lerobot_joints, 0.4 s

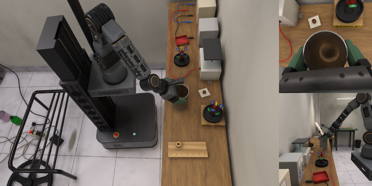R joints 46 10 127 73 36 68, 431 -236 125, 70 7 -71, 11 -99 0, 84. Torso joints 462. Base. Camera 376 -771 1028, -13 52 -84, 99 1 -15
{"j1.pos": 46.2, "j2.pos": 9.6, "j3.pos": 127.0, "j4.pos": 72.9, "j5.pos": 35.7, "j6.pos": 68.3, "grip.pos": 89, "t1.pos": 461.6, "forward.pos": 0.0, "left.pos": 0.0, "turn_left.pos": 0.0}

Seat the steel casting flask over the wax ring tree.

{"j1.pos": 37.7, "j2.pos": -4.1, "j3.pos": 130.2, "j4.pos": 66.0, "j5.pos": 36.4, "j6.pos": 78.5, "grip.pos": 74, "t1.pos": 461.9, "forward.pos": 0.0, "left.pos": 0.0, "turn_left.pos": 0.0}
